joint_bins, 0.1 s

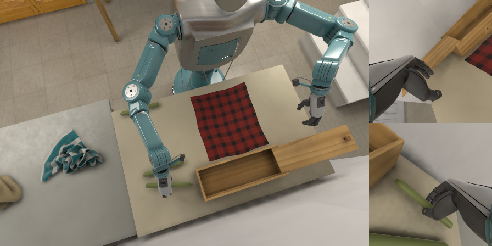R joints 88 43 -63 59 55 -64 29, 717 -408 877, 0 0 -100, 97 -24 0, 15, tips 15 30 124, 21 60 125, 4 61 125. L joints 101 51 -72 107 63 -84 53, 590 237 975, 0 0 -100, -100 1 0, 49, tips 15 -15 124, 21 -79 125, 4 -79 125. Torso joints 198. Base. Camera 712 -326 1812, -26 7 -96, 27 96 0

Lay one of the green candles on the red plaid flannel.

120 144 130 163 126 119 146 2 128 128 128 128 128 128 128 128 128 128 128 128 128 128 128 128 129 128 128 128 128 128 128 128 128 128 128 128 128 128
